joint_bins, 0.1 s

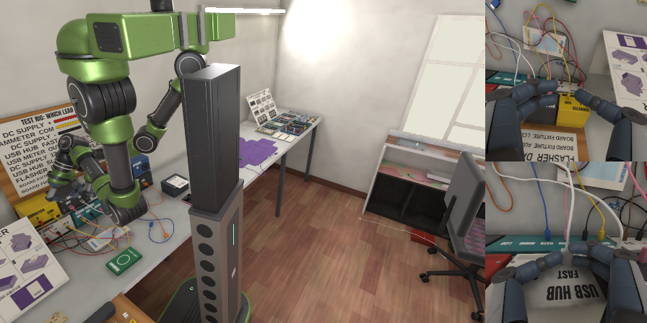R joints -24 29 52 -29 -101 -60, 567 -42 941, -2 9 -100, 12 99 9, 8, tips 0 -13 127, 12 11 129, -12 14 131. L joints -20 0 117 -44 -109 -95, 463 163 1091, 15 -3 -99, 19 98 0, 22, tips 0 20 129, 12 -19 130, -12 -19 130. Torso joints 826. Base. Camera -455 710 1757, 28 -82 -50, -94 -33 2

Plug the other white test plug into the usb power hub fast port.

128 126 130 128 127 128 0 128 128 128 128 128 128 128 128 128 128 128 128 128 128 128 45 128 128 128 128 128 128 128 128 128 128 128 128 128
